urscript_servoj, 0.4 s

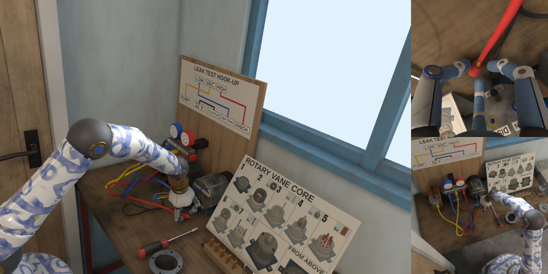R joints 23 35 17 96 0 32 -31, 625 -57 826, 34 11 -94, 87 35 35, 31, tips 0 -24 147, 19 12 146, -21 12 147. Torso joints 419. Base. Camera -35 -638 1536, 72 56 -41, 65 -75 10
servoj([0.3930, 0.6024, 0.3002, 1.6782, -0.0084, 0.5603, -0.5417])
rq_move(199)
set_thumb([0.000, -0.024, 0.147])
set_index([0.019, 0.012, 0.146])
set_middle([-0.021, 0.012, 0.147])
set_torso([0.419])
set_base([0.000, 0.000, 0.0000])

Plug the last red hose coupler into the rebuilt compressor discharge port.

servoj([0.3882, 0.6094, 0.2974, 1.6740, -0.0115, 0.5574, -0.5384])
rq_move(197)
set_thumb([0.000, -0.023, 0.147])
set_index([0.022, 0.011, 0.147])
set_middle([-0.020, 0.011, 0.147])
